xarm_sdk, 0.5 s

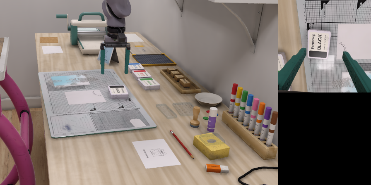R 708 147 872, 0 1 -100, -100 7 0, 80. Camera 404 -1141 1328, 28 88 -38, 96 -28 6
arm.set_servo_cartesian([708.0, 147.0, 871.5, -180.0, 0.5, -93.9])
arm.set_gripper_position(850)

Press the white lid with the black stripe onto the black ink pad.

arm.set_servo_cartesian([696.1, 140.9, 889.8, -180.2, 0.0, -93.9])
